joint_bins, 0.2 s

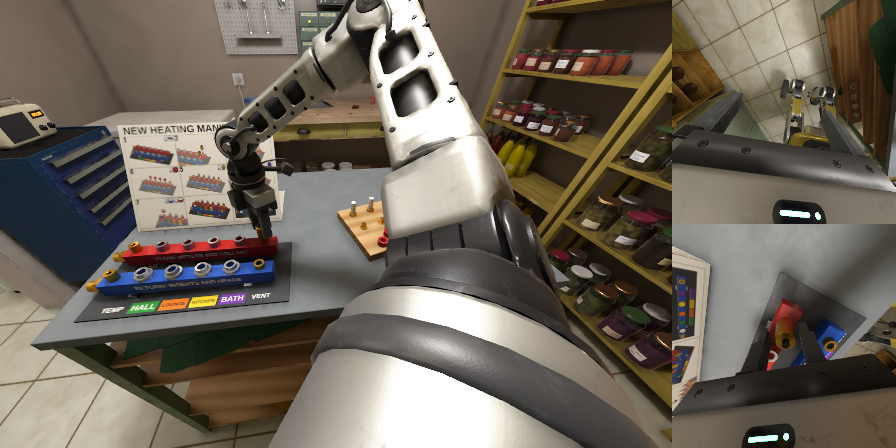R joints -39 134 15 100 -58 56 129, 432 -357 86, 0 0 -100, -96 29 0, 39. L joints -6 128 38 115 136 -95 43, 305 264 318, 0 0 -100, 0 -100 0, 110. Torso joints 382. Base. Head -62 38. Camera 81 -76 427, 37 -69 -62, -88 -47 0

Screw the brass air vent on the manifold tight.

125 120 138 128 118 135 58 90 128 128 128 128 128 128 128 255 128 128 128 128 128 128
